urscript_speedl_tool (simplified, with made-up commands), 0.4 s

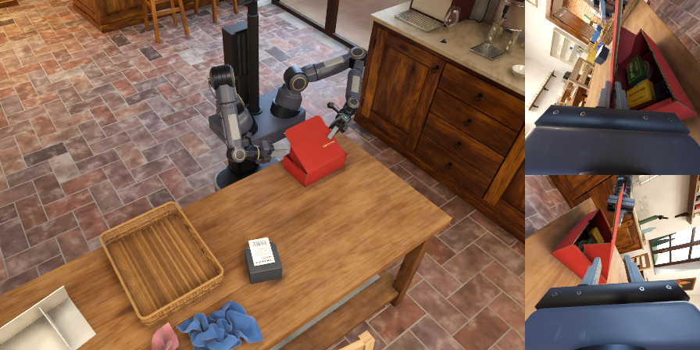R 89 1203 1352, 89 25 37, 33 -93 -18, 42. L 306 1234 1479, -56 20 -81, -30 86 42, 7. Base. Camera 2112, 0 71 71, 100 0 0

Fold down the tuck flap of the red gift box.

right: speedl(in_tool([0.037, 0.054, 0.020, 0.58, 0.41, -1.44]), a=5)
right: rq_move(78)
left: speedl(in_tool([0.000, 0.000, 0.000, 0.00, 0.00, 0.00]), a=5)
left: rq_move(252)
set_base([0.000, 0.000, 0.000])
